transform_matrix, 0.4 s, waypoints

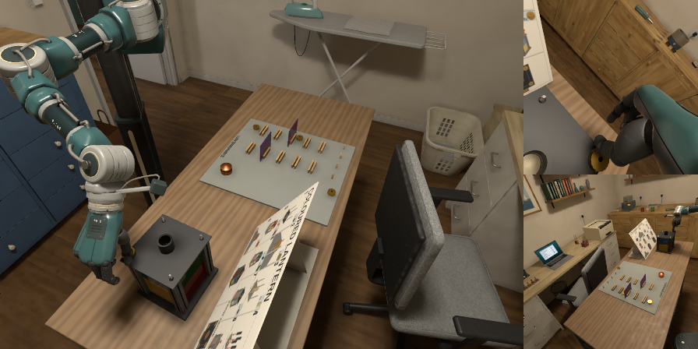R 51 -799 186, 0 0 -100, -28 -96 0, 12, tips 22 29 123, 15 70 125, 6 44 73, -9 33 67, -21 39 57. Base. Camera 288 -1145 769, 11 71 -70, 99 -13 2
matrix: 0.961 -0.276 0.003 0.051 -0.276 -0.961 -0.003 -0.799 0.004 0.002 -1.000 0.186; gripper: 0.012; thumb: 0.022 0.029 0.123; index: 0.015 0.070 0.125; middle: 0.006 0.044 0.073; ring: -0.009 0.033 0.067; little: -0.021 0.039 0.057
base: 0.000 0.000 0.000

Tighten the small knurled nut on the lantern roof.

matrix: 0.980 -0.201 0.006 0.046 -0.201 -0.980 -0.002 -0.774 0.007 0.001 -1.000 0.185; gripper: 0.018; thumb: 0.014 0.024 0.124; index: 0.015 0.069 0.125
base: 0.000 0.000 -0.003
